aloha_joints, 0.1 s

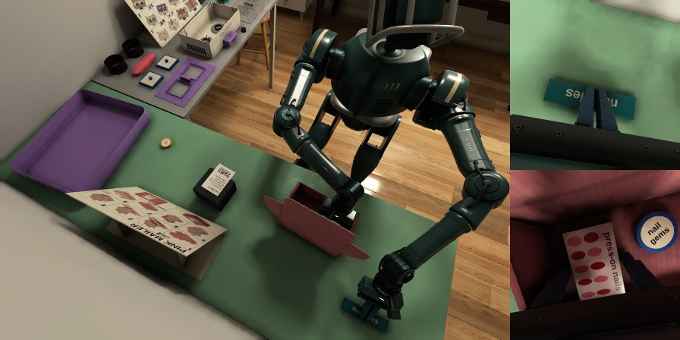R joints 86 -6 -97 67 -106 79 76, 514 100 801, 26 0 -97, 0 -100 0, 81. L joints 95 33 -120 61 -101 39 45, 706 313 806, 59 8 -81, 10 -99 -3, 6. Torso joints 293. Base. Camera 849 40 1720, -38 -28 -88, -53 85 -4
[1.652, 0.585, -2.102, 1.059, -1.755, 0.687, 0.790, 0.05, 1.494, -0.100, -1.688, 1.169, -1.851, 1.371, 1.318, 0.73, 0.293, 0.000, 0.000, 0.000]

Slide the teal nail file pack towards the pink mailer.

[1.717, 0.700, -2.155, 1.320, -1.918, 0.709, 0.993, 0.07, 1.534, -0.090, -1.661, 1.196, -1.825, 1.409, 1.321, 0.73, 0.293, 0.000, 0.000, 0.000]
